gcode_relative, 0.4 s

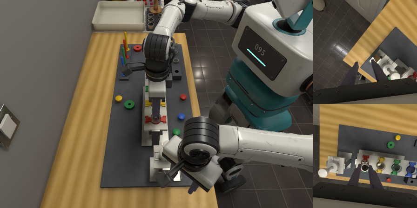R 531 13 208, 0 0 -100, -34 -94 0, 29. L 548 268 195, 0 0 -100, 47 -88 0, 50. Base. Camera 691 401 777, -23 -57 -79, -93 36 2

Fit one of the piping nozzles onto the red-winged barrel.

T1 G91 G1 X0.3 Y0.1 Z-28.6 A0.0 B0.0 C0.0 S24.0
